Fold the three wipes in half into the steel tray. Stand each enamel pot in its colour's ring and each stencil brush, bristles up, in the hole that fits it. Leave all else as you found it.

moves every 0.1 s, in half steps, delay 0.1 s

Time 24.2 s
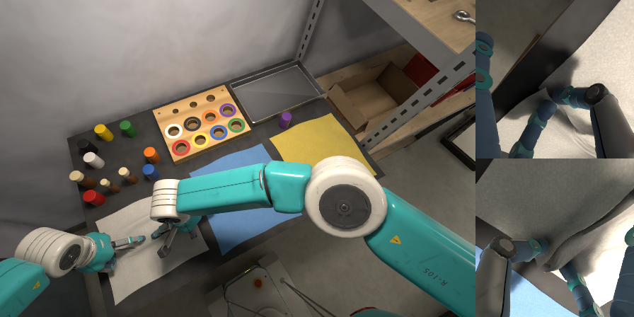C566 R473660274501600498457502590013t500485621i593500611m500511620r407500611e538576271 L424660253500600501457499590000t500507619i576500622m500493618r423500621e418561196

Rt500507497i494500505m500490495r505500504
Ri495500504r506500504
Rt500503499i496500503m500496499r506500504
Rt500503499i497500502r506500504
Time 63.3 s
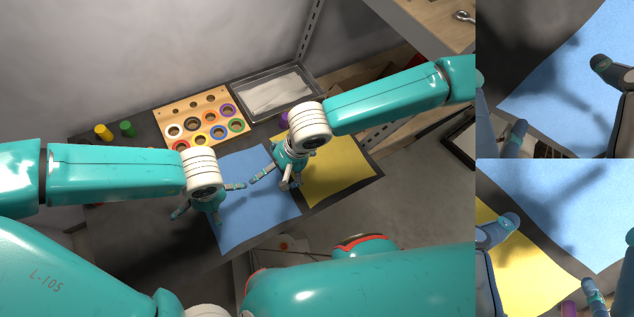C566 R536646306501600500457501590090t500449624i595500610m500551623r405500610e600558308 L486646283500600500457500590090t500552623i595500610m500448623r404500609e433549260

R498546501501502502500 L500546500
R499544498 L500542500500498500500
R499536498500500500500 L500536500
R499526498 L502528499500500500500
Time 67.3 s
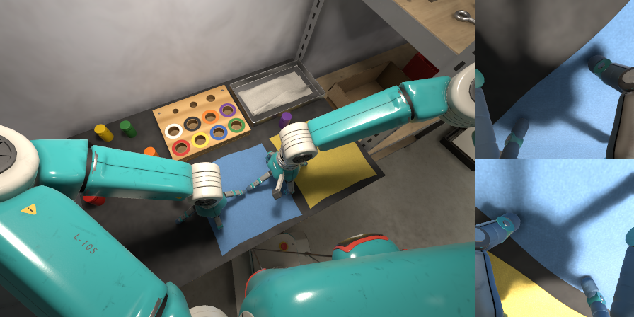C566 R536660307500600499457500590090t500448623i595500610m500551623r405500610e597568309 L486659283500600500457500590087t500550623i595500610m500449623r404500609e434558268

R501508497t500516499i495500504m500477498r504500504 Lt500486499i495500504m500523498r506500505
Ri494500504r506500504 Lt500486499i494500504r507500505
Rt500514498i494500504m500479497r505500504 Lt500487498i494500504m500523497r506500504
R500506500t500516498i494500504m500482497r505500504 L499506503t500487498i494500504m500521496r505500504
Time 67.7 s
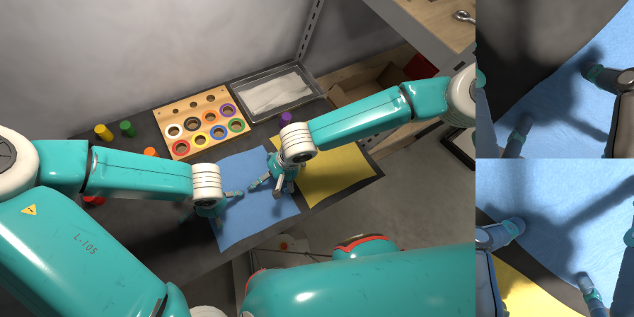C566 R536660306500600499457501590067t500456623i589500615m500536622r411500615e597568309 L486659283500600501457499590063t500538623i589500615m500462622r410500614e434558268

Rt500517497i494500504m500486497r506500504 Lt500487497i494500504m500518496r506500504
R499506503t500517497i494500503m500489498r503500502 Lt500487498i494500503m500513497
Rt500516497i494500503m500491498r502500501 L500504496497500499500t500488498i494500503m500509498r505500503
Rt500515498i495500503m500493499r502500501 L499504496t500490498i495500503m500508498r505500503
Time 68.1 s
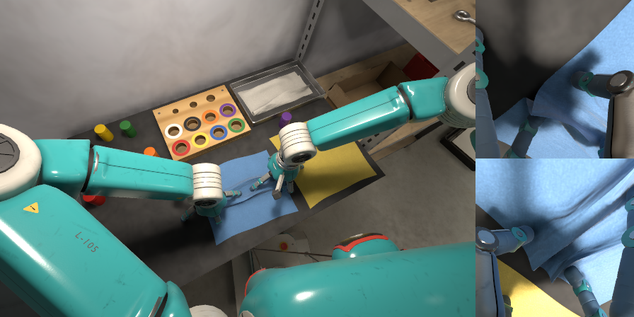C566 R536660306501600498457502590039t500468621i582500619m500520619r416500618e597569309 L486660284499600502457498590031t500527621i582500619m500482618r416500618e435558269

R500506504t500512498i495500503m500494499 L500506496t500490498i495500503m500506499r505500503
Rt500511498m500494499r503500501 L500506494t500491498m500505499
Rt500511498i498500501m500494499r503500501 Lt500492498i498500501m500504499r502500501
Rt500510498m500495499r503500502 Lt500493498m500505499
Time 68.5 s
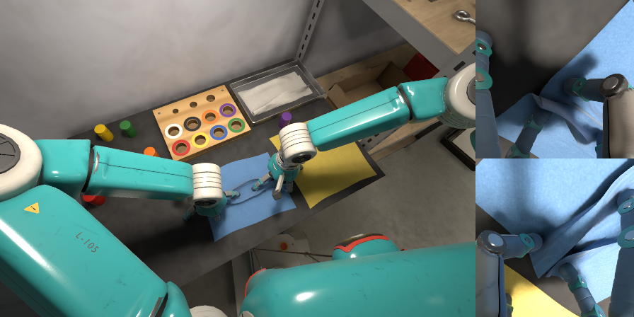C566 R536661306501600498457502590023t500477620i577500621m500513617r419500620e597569309 L486660284499600502457498590017t500519619i578500621m500489617r421500621e435558269

Rt500509498m500495499r504500502 Lt500494499
Rt500508498i499500500m500496499 Lm500504500
Rt500506499m500495499r502500501 L500504496t500496500m500504499r502500501
Rt500505499i498500501r503500501 Lt500496500m500505499
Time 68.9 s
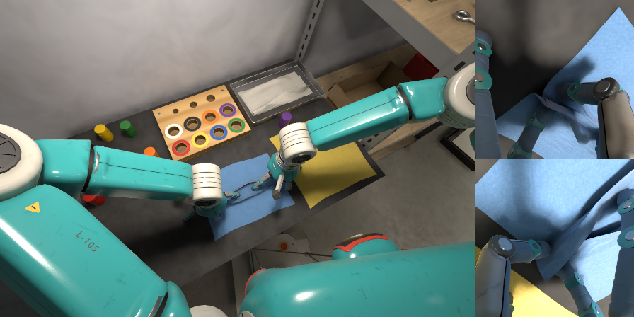C566 R536661306501600498457502590008t500486618i578500621m500508617r420500620e597569309 L486660284500600501457499590007t500513618i578500621m500493617r420500620e435559269

Rt500504500i497500501m500495499 Lt500495499m500506498
Rt500504500m500495499r504500502 Lt500494499m500506498
Rt500505499m500494498r505500502 Lt500494499m500506498
Rt500506498m500493497 Lt500494499m500506498
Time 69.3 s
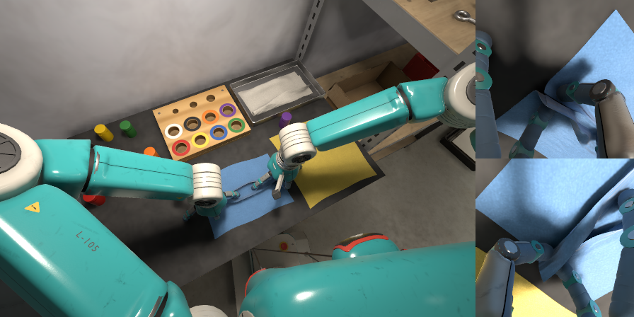C566 R536661306500600499457501590004t500489619i577500621m500506617r421500620e597569309 L486660284499600501457499590003t500511619i578500621m500495617r421500620e435558269

Rt500506498 Lt500493498m500507497
Rt500506498m500493497
Lt500493497m500508496
Rm500492497 Lr501500500
hold
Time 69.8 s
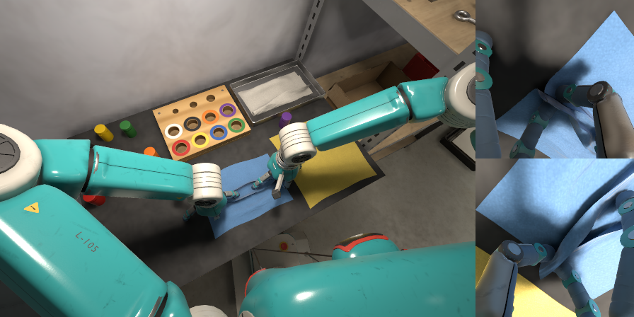C566 R535661306500600499457501590002t500491620i576500621m500506618r422500620e597569309 L486660284499600501457498590001t500510620i578500621m500495618r422500621e435558269

Rt500506497 Lr501500500e488524496
Rm500492496 Lr502500501e474542486
L500506496e470554481
Lr502500501e471556481
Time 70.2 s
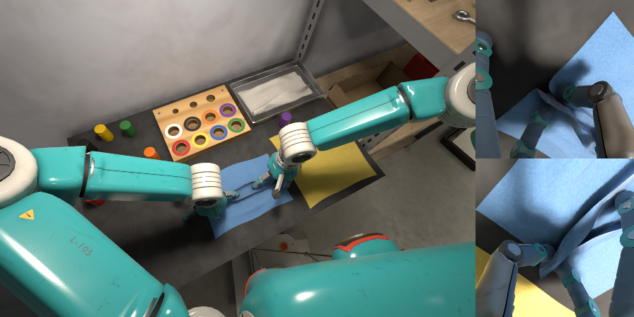C566 R535660307500600499457501590001t500491620i576500621m500505618r423500621e597568309 L486660284499600501457499590001t500510620i578500621m500495618r423500621e430565266

Le476554481
Le481552484
Le480554482
Le483552483
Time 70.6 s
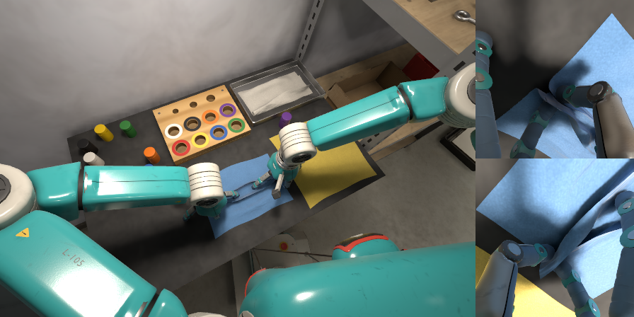C566 R535660307500600499457501590001t500491620i576500621m500505618r423500621e597568309 L486660284499600501457499590001t500510620i578500621m500495618r423500621e425575262

Re498508501 Le487552483
Le487554481
Le492554484
L503506497e493554486
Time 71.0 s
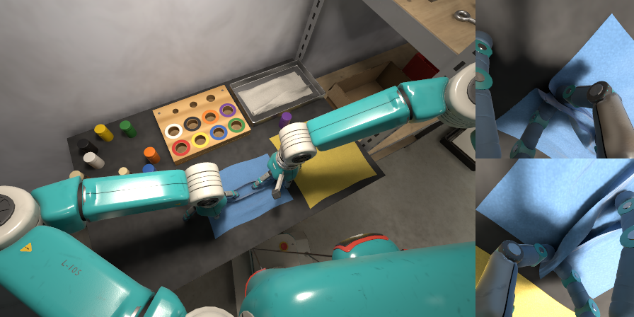C566 R535660307500600499457501590001t500490620i576500621m500505618r423500621e597569309 L486660284499600501457499590001t500510620i578500621m500495618r423500621e423585258

Rm500492496 L503506497499500498500e493556481
Le494558479
Le499560481
R501502497 L500500496
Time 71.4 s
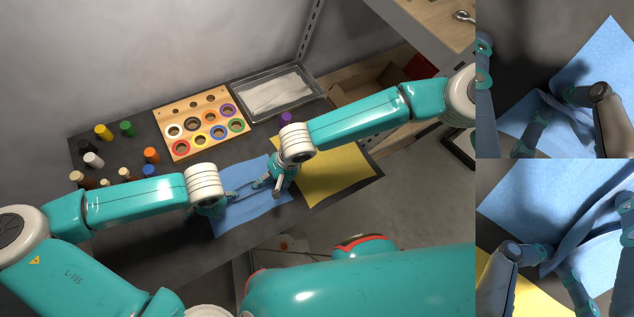C566 R535660307500600499457501590001t500491620i576500621m500505618r423500621e597569309 L486660283499600501457499590001t500510620i578500621m500495618r424500622e421596254

R501494497 L500494496
R501482497500500500500 L503484497
R501470497503500501500 L503472497i499500500
R499460498 L501462497498500501500t500494497
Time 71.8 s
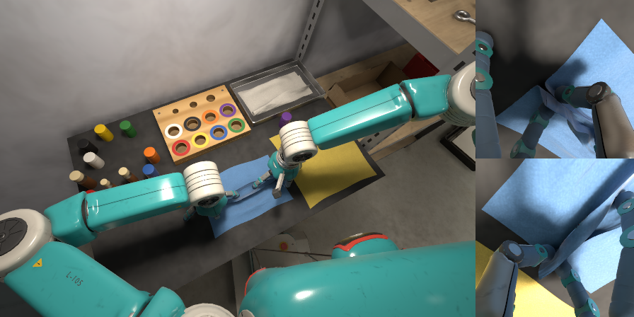C566 R536657306500600500457500590001t500491620i576500621m500505618r425500622e598566309 L487657283500600501457499590000t500509620i577500622m500496618r424500622e421596254

R498456501t500507497m500491495 L499458498i499500500m500508495
R498454501501500502500 L500456500501500497500
R500454500502498506500 L502456499505502496500t500493497
R500458500501498508500t500507496 L502458499507502495500e498502488
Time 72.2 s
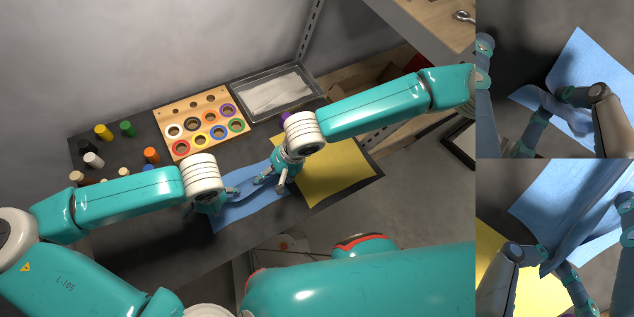C566 R535648307498600501457498590001t500491621i576500621m500505619r425500622e601561309 L487648283501600501457499590000t500509620i576500622m500495618r424500622e420590253

R501464502501500508500m500490494 L503464503505502496500e497550486
R501468504500500506500 L501468504505500496500m500509495e511604489
R500464506501500508500e518476497 L500464504507500497500e531640497
R501458504501500508500 L498458505509498495500t500493496m500510494e547630506
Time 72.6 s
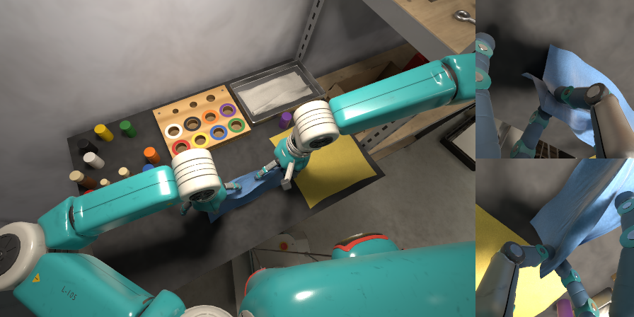C566 R535640308492600501457495590001t500491621i576500621m500505619r425500622e605556309 L487640284504600506458497591000t500509620i576500622m500495619r424500622e423609251

R502452506502500510500 L496454508509498495500e534570511
R503454507502500510500 L497456510509500496500e509508514
R504460509501500508500 L501458508509500496500e493478511
R501464508501498508500 L500462506507500497500e488464507
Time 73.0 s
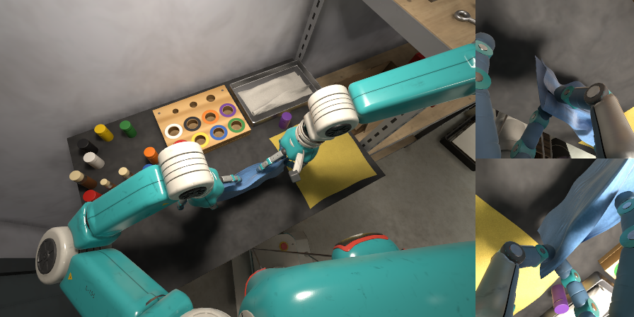C566 R536631310485599502457491590001t500491621i576500621m500505619r425500622e611551309 L487631286508599512457492590000t500509621i576500622m500495619r424500622e427616253

R500470504500498506500 L500470506e484462504
R503480501500500504500 L500480504503500497500e488470496
R503490501 L501490502e492484495
hold
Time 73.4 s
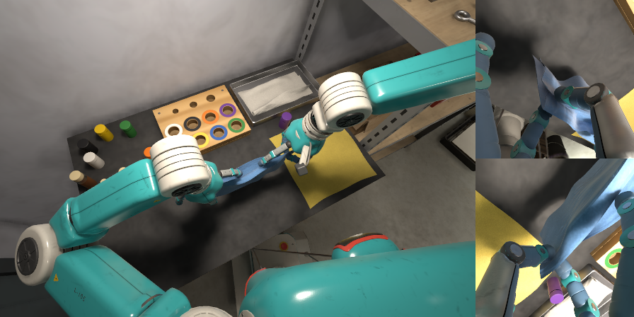C566 R536627311481598502457490590001t500491621i576500621m500505619r425500622e614549309 L487627288510598515457491590000t500509621i576500622m500495619r424500622e425610253

hold
hold
hold
Ri508500496r503500501
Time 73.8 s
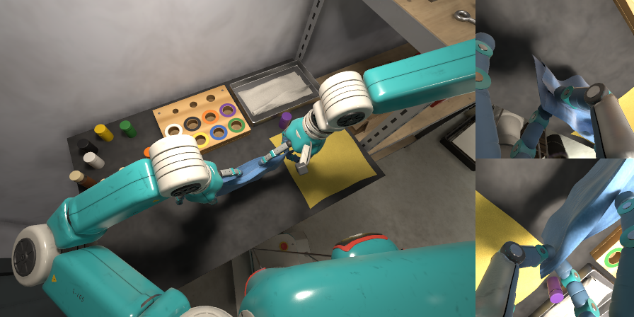C566 R536627311481598502457490590001t500491621i576500621m500505619r425500622e614549309 L487627288510598515457491590000t500509621i576500622m500495619r424500622e424610253

Rr508500503
hold
Ri507500496r508500503
Ri507500495r508500502
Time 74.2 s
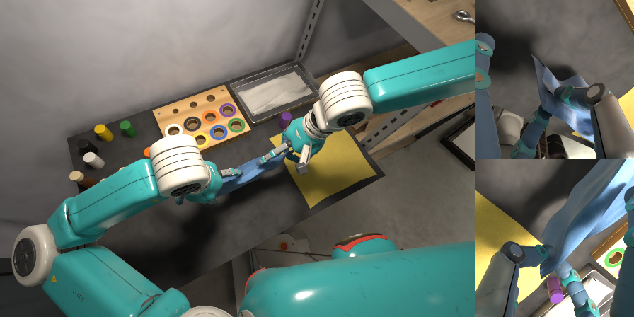C566 R536627311481598502457490590001t500491621i585500617m500505619r433500625e614549309 L487627288510598515457491590000t500509621i576500622m500495619r424500622e424610253

Ri507500495r508500502
Ri507500495r508500502
Ri507500495r508500502
Ri507500495r508500501
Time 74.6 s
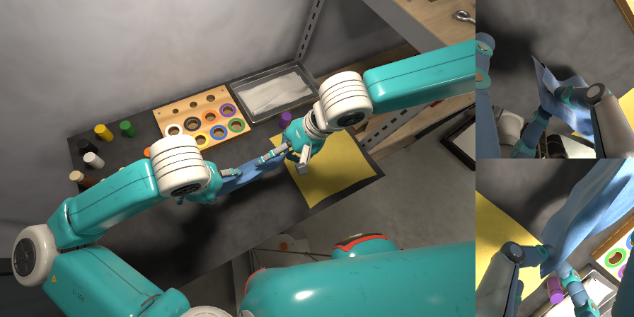C566 R536627311481598502457490590001t500491621i592500612m500505619r441500627e614549309 L487627288510598515457491590000t500509621i576500622m500495619r424500622e424610253

Ri505500495r508500501
Rr508500501
Ri502500498r508500501
Rr508500500 Li498500500r494500497
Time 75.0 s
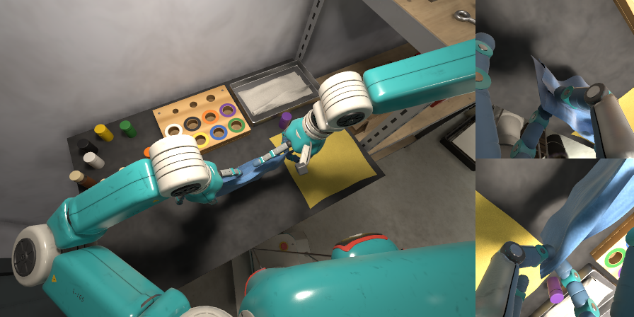C566 R536627311481598502457490590001t500491621i595500609m500505619r450500628e614549309 L487627288510598515457491590000t500509621i576500622m500495619r424500622e424610253

Ri503500498r508500500 Li493500503r492500496
Ri502500498r508500500 Li492500503
Ri502500498r508500500 Li492500503r493500496
Li492500503r493500495
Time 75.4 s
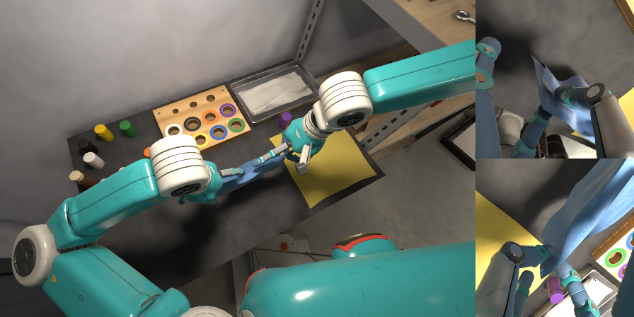C566 R536627311481598502457490590001t500491621i598500607m500505619r459500628e614549309 L487627288510598515457491590000t500509621i568500624m500495619r416500618e424610253

Ri502500498r505500499 Li492500502r494500496
Ri502500498 Li492500502r494500496
Li492500502r494500495
Rr502500499 Li492500502
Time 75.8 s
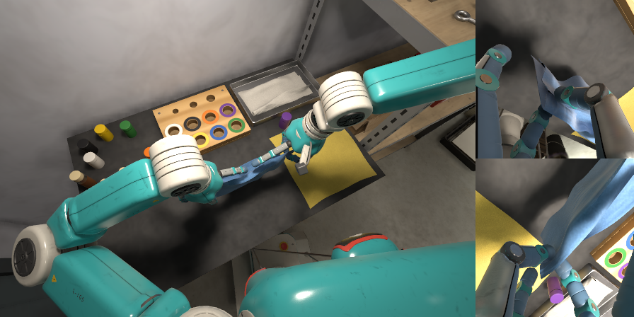C566 R536627311481598502457490590001t500491621i600500605m500505619r464500627e614549309 L487627288510598515457491590000t500509621i560500627m500495619r409500613e424610253

Ri501500499r502500499 Li492500501r497500497
Ri501500499r502500499 Li492500501r495500495
Rr503500499 Li492500501r495500495
Li492500501
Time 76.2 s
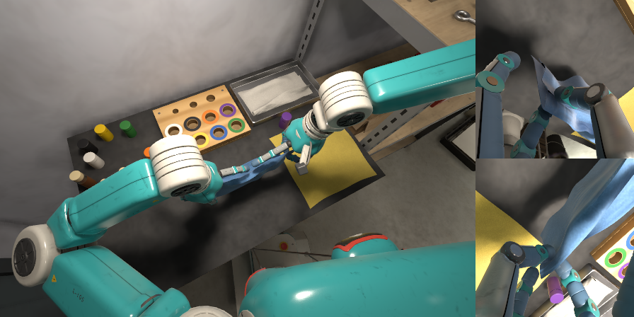C566 R536627311481598502457490590001t500491621i601500604m500505619r467500626e614549309 L487627288510598515457491590000t500509621i551500628m500495619r405500608e424610253

R500496500502500499500r503500499 L500496500i493500500r498500498
R496494506r502500499 L496494506503500503500r498500498
R490492514504500500500r502500499 L490492514508500504500i496500500e491480493
R484490525507500502500r502500499 L485488527510502505500i497500499e485464489
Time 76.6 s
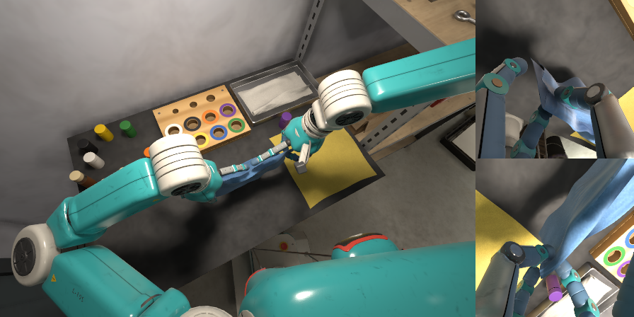C566 R534626313481598505457488590001t500491621i601500604m500505619r470500625e613549309 L485626290508598518457487590000t500509621i543500628m500495619r405500609e424608253

R481486535510502503500r502500499 L482486537514502508500i497500499e484456491
R477484543512502504500r502500499 L478484544518500508500r498500499e486450490
R475484548514502503500 L477482551521500509500i497500499e485448489
R476484550516502503500 L477482551521502511500i497500499r498500498e495466498
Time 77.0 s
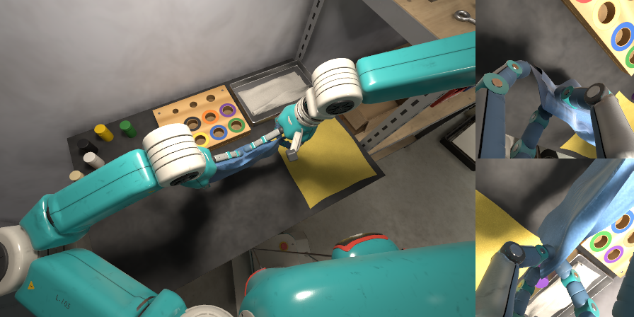C566 R530624322479597512459480589001t500491620i601500604m500505619r471500624e609550308 L481623300503596529459474588000t500509621i540500627m500495619r403500607e420597251

R478484551516502503500 L478484551521500511500i497500499r499500499e499488503
R480486550514502503500 L481488552521500509500i497500499
R480488550514502503500 L481490552521500509500i497500499
R482494549514502503500 L482494549521502509500i497500499
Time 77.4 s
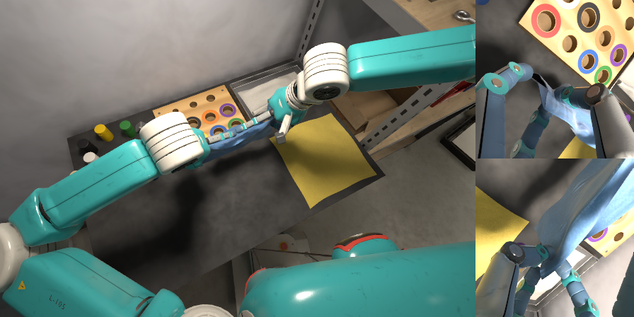C566 R525621334478595523460469587001t500491620i601500604m500505619r472500624e605551307 L476621312496590544462458583000t500509621i537500626m500495619r403500607e421596252

R484496549511502502500 L485496551518502508500i497500499
R487496552511502500500 L488496554513500506500i497500499
R489496555508502499500 L491496557510500505500i497500499
R494498558507502497500 L495496560510500505500i497500499
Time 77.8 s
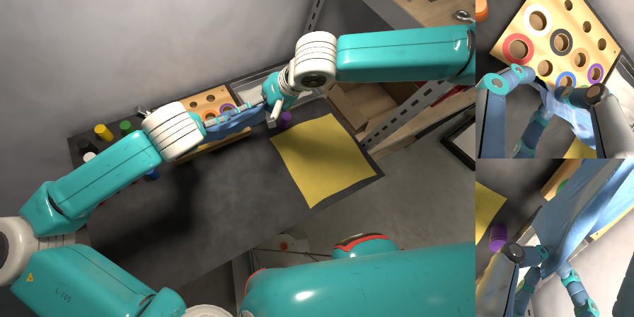C566 R523621346478593531462463585001t500491620i601500603m500505619r472500624e601555307 L473621324491585553465448578000t500509621i533500625m500495619r404500608e423598255

R497498561509502496500t500507496 L498496563510500505500
R502498563510502498500e478520498 L503496565511500502500i498500499
R506498562508504499500 L507496564511500502500i498500499
R509496563507504497500m500490494 L509496563510500505500
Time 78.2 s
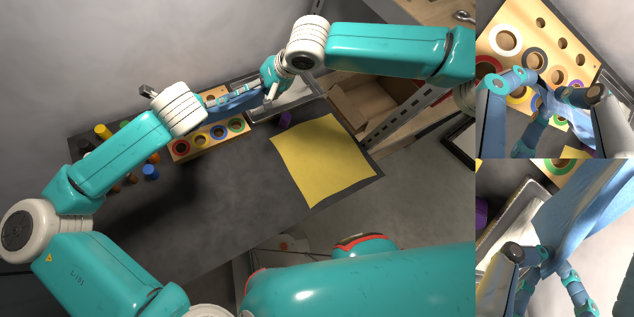C566 R523621362480591537463458583001t500491620i601500603m500506619r472500624e597560307 L473621341489580560467440573000t500509621i531500624m500495619r404500609e427600263

R510498562509502496500 L512496562510500505500
R516496560509502496500 L515498558510500503500
R519496557509504496500 L520498554510500503500
R521496552510504498500 L523496549510502505500
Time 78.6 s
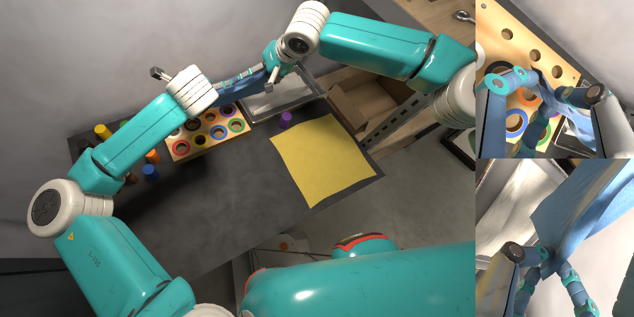C566 R527621374483589542463455581001t500491620i601500603m500506619r472500624e592567307 L476621353487576564469435570000t500509621i530500624m500495619r402500607e434602271

R525496548508502499500 L526496546510500505500
R528496547508502499500 L531498542510500503500
R534498545510502498500 L536498540507500502500
R540500543510502498500 L543498540504498500500
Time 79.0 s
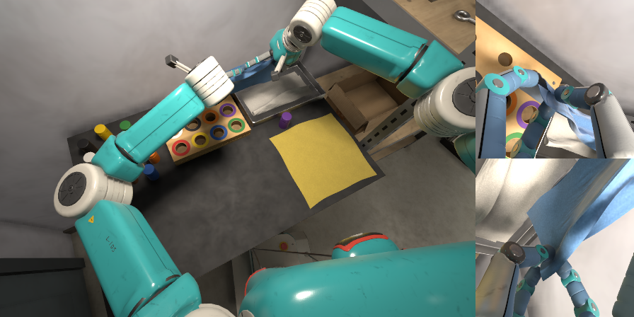C566 R533621385485586548464450579001t500491620i601500603m500506619r472500624e591572307 L483621363485571569471430566000t500509621i530500624m500495619r402500607e441603278

R547500545510502498500 L550500541504498500500
R552502547510502498500 L551502541505498502500
R551502545510502498500 L553502540505498502500
R551502545511502500500 L553504540505498502500
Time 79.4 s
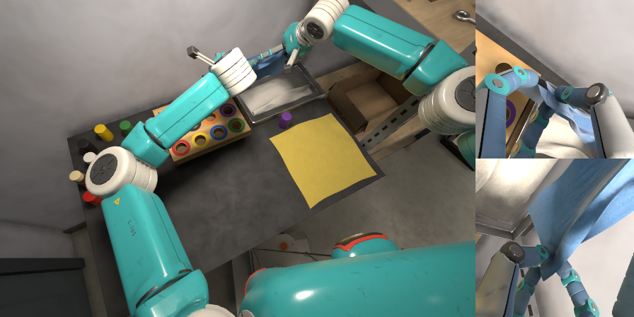C566 R544622395487583554464445575001t500491620i601500603m500506619r472500624e597574310 L494622372483569571470428563000t500509621i530500624m500495619r402500607e452604287

R548506542511502500500 L553506540
R544508539510502498500 L548508538503500503500
R539510537510504498500 L540510534505500502500
R532512533511504500500 L533512530504498500500e537490518
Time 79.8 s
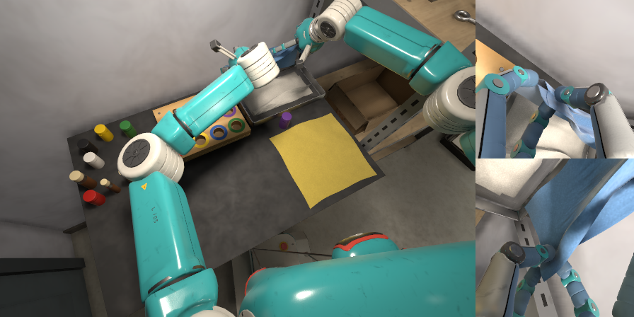C566 R554624405488579561465439572001t500491620i601500603m500506619r472500624e600577312 L504624381481566572471426560000t500509621i530500624m500495619r402500607e464603293

R526516529511502500500 L527518526503498501500e529484515
R517526523511502502500 L518524521503500501500e522496509
R508534516511502502500 L511534517e517500506
R504532509510500503500 L506534511e513500506
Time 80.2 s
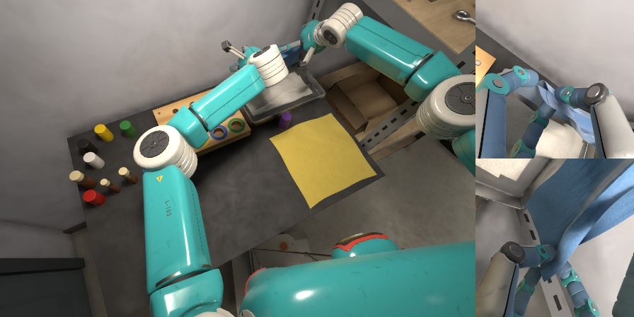C566 R558630410489573567467433567001t500491620i601500603m500506619r472500624e601583312 L509631387480565573471425559000t500509621i530500624m500495619r402500607e470601295

R503522507507500502500 L503522507e508498504
R503510503
hold
L499496498
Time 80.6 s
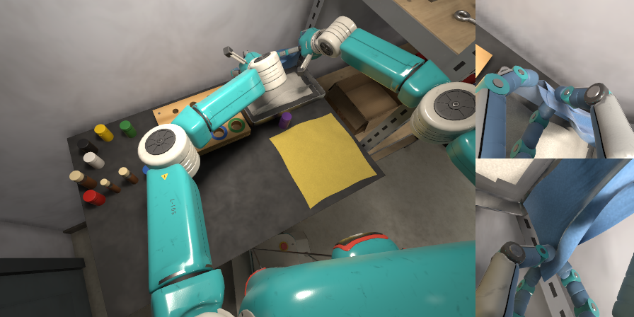C566 R558634411488571569467431565001t500492620i601500603m500506619r472500624e601586312 L509634388481565573471425559000t500509621i530500624m500495619r402500607e471601296

hold
hold
hold
hold
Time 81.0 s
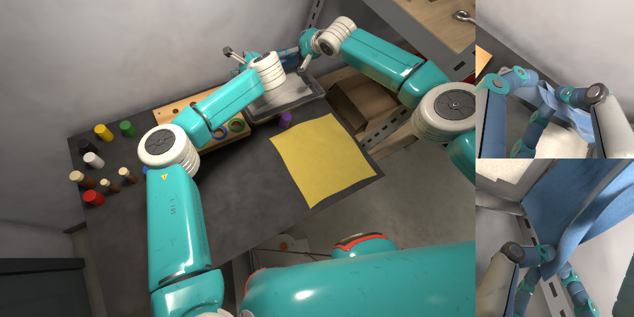C566 R558634411488571569467431565001t500492620i601500603m500506619r472500624e601586312 L509634388481565573471425559000t500509621i530500624m500495619r402500607e471601296

R501494497
hold
hold
hold
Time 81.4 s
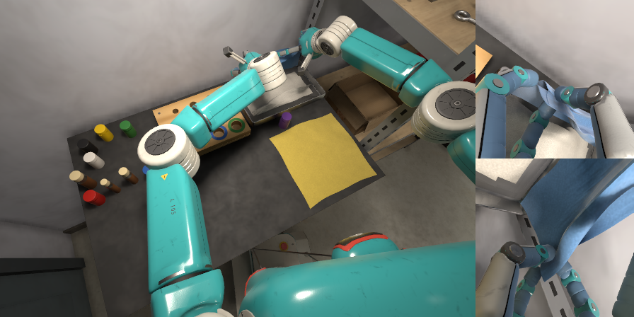C566 R559634411488571569467431565001t500492620i601500603m500506619r472500624e601585312 L509634388481565573471425559000t500509621i530500624m500495619r402500607e471601296

hold
hold
hold
hold
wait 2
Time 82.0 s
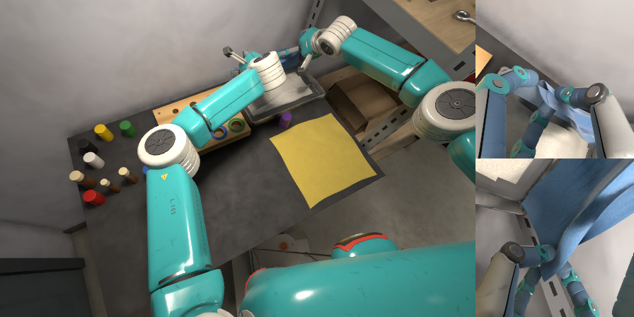C566 R558634411488571569467431565001t500492620i601500603m500506619r472500624e601585312 L509634388481565573471425559000t500509621i530500624m500495619r402500607e471601296

R501502497 L499500496
R501506497 L499506496500498500500
R500512496498500501500 L496512495
R500516494 L496516495498498501500
R500520494497502499500 L496520495499498503500
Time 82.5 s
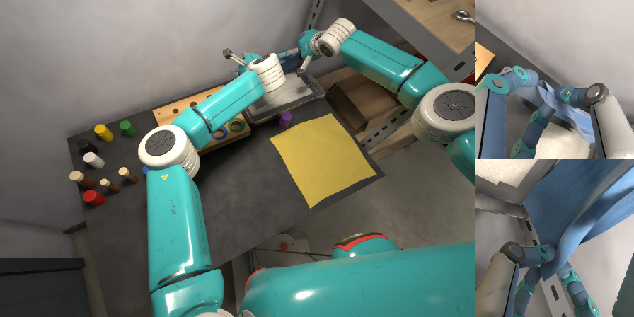C566 R558636411488572569467432565001t500492620i601500603m500506619r472500624e601587312 L508636387480565573471425559000t500509621i530500624m500495619r402500607e470603295

R502520493497502499500 L498520494499496503500e503500501
R502522489494500496500 L501520491496496500500e503492503
R510518486492500495500 L506518487490498497500e503492503
R508518480488500496500 L508518482489498498500
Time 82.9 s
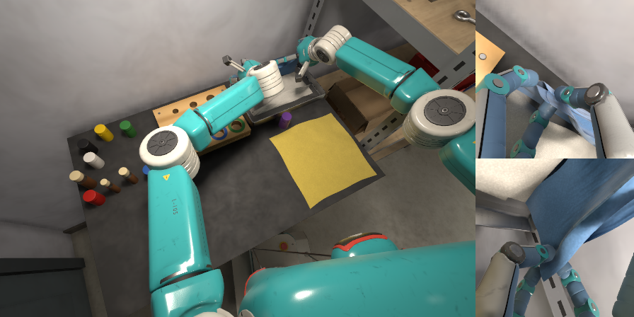C566 R559642409490574566467435568001t500491620i601500603m500506619r472500624e598591311 L508641386478567571470426560000t500509621i530500624m500495619r402500607e471602296

R513514482487500494500 L510516481490498497500
R509516479487500494500 L511514479490498495500
R509512478487500494500 L509512478488498496500
R511510477487500494500 L511512479489498498500
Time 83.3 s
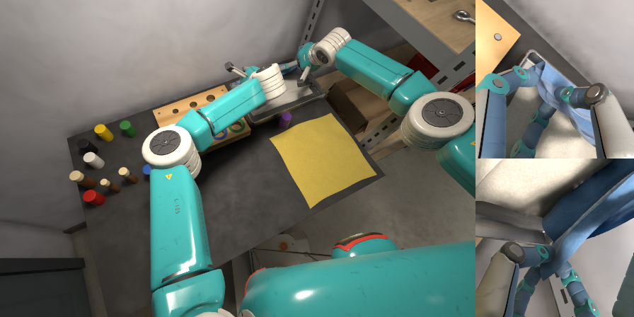C566 R561646405493581559464443574001t500491620i601500603m500506619r472500624e600590311 L510646382478573564467432566000t500509621i530500624m500495619r402500607e472603296

R511510477485500493500 L513512478489498498500
R511510477485498493500 L511510477486498497500
R510510475485498493500 L510508475486498497500
R515506477485500495500 L512506476488498496500
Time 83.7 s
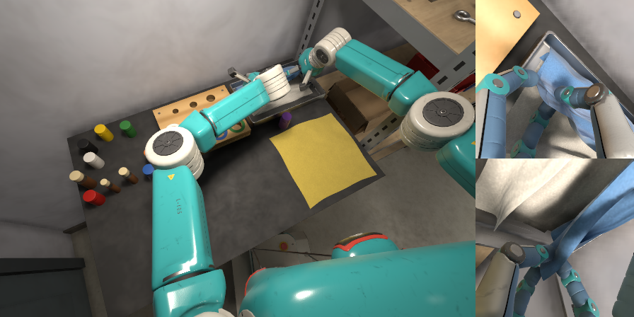C566 R563649400497587549461454579001t500491620i601500603m500506619r472500624e599591311 L512649377479580556464440572000t500509621i530500624m500495619r402500607e473604296

R512506476485500495500 L512506476488498496500
R511504479487500494500 L511504477489498498500
R509504479489500493500 L509504479489500498500
R509502484492500495500 L508500486493500498500
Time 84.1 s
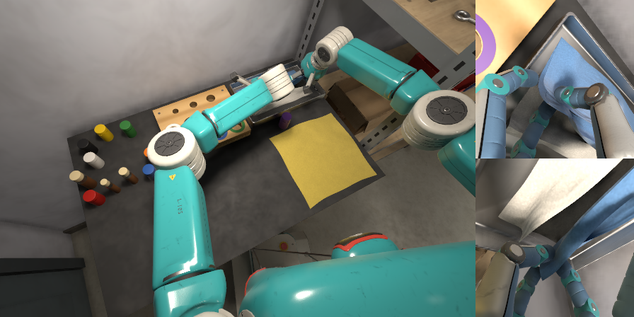C566 R565651396500592540459464584001t500491620i601500603m500506619r472500624e599591311 L515651372480585549462448576000t500509621i530500624m500495619r402500607e474604296

R507500489495500498500 L505500490496498500500
R502498493497500499500
hold
hold
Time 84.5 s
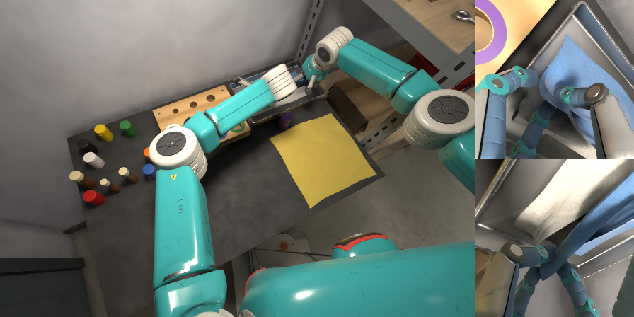C566 R567652394502593536458468585001t500491620i601500603m500506619r472500624e600591311 L516651370481587546461450578000t500509621i530500624m500495619r402500607e474604296

hold
R503498497 L499496498497500499500
L500496496495500498500
R503496497497500499500 L502498495492500496500
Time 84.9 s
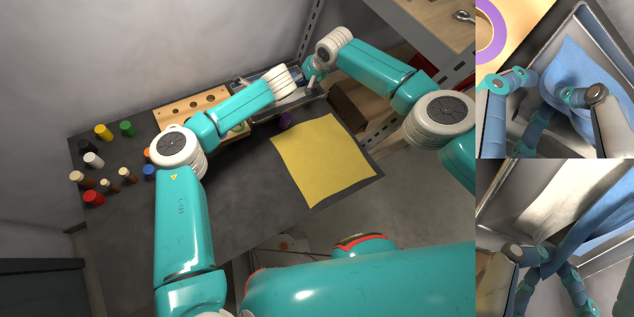C566 R567652394502593536458468585001t500491620i601500603m500506619r472500624e601590312 L516651370481587545461452578000t500509621i530500624m500495619r402500607e475604296

R502496495 L502498495492500496500
R501498491497500499500 L500498496490500495500
R506498493497500499500 L502498495487500494500
R505498492497500499500 L502498495487500494500
